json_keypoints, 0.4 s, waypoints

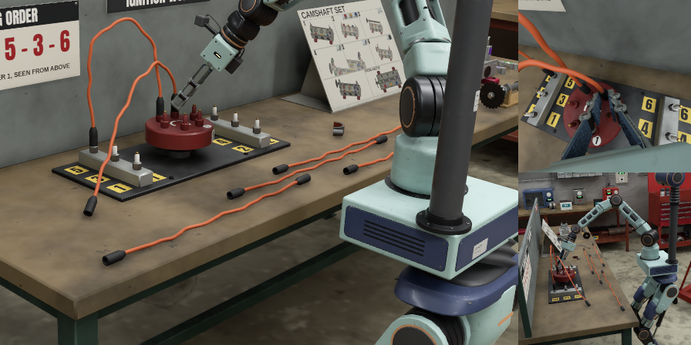R 689 -32 132, 52 30 -80, 50 -86 1, 17. Base. Camera -655 1306 659, 60 -72 -35, -76 -65 5
{"arm": {"points": [626.3, -67.4, 227.4, 680.1, -16.0, 131.4, 698.6, -47.8, 131.8]}, "base": [0.0, 0.0, 0.000]}

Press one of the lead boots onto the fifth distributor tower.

{"arm": {"points": [628.3, -66.9, 229.9, 684.3, -23.3, 132.6, 694.4, -40.5, 132.7]}}
